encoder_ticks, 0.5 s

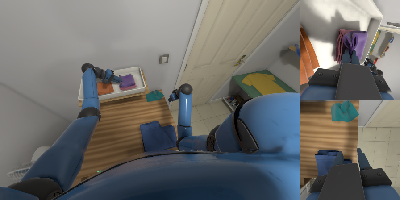R joints 18 4 117 10 -103 -25, 491 -313 1064, 34 6 -94, 17 -98 0, 45. L joints 1 48 57 47 -98 10, 701 68 1171, 5 -72 -69, 1 -69 72, 10. Torso joints 836. Base. Camera 98 -18 1749, 53 -14 -84, -26 -97 0
2256,2094,3380,2159,874,1768,45,2062,2589,2693,2582,937,2161,10,836,0,0,2048

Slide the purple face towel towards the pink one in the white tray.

2256,2095,3379,2159,874,1768,45,2066,2589,2675,2590,946,2141,2,836,0,0,2048
